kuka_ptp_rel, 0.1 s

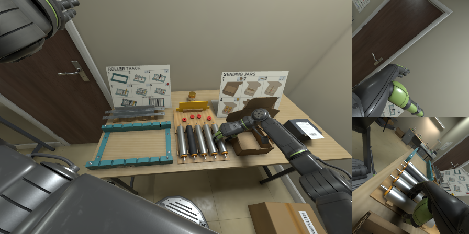R joints 57 25 -61 59 103 -81 -94, 504 -100 44, 1 15 -99, -41 90 13, 47, tips 15 16 124, 24 78 125, 7 78 126, -10 40 66, -22 39 59. L joints -7 105 59 143 48 -97 165, 383 341 621, 99 -15 3, -15 -99 -2, 96, tips 15 12 123, 21 -106 124, 4 -106 125, -13 -107 122, -28 -104 102. Torso joints 458. Base. Head 20 48. Camera 97 28 625, 62 22 -75, 34 -94 0

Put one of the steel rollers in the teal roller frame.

R: PTP_REL {A1 0.16, A2 -0.11, A3 0.04, A4 -0.02, A5 -0.02, A6 -0.09, A7 0.17}
R: GRIP(46.8)
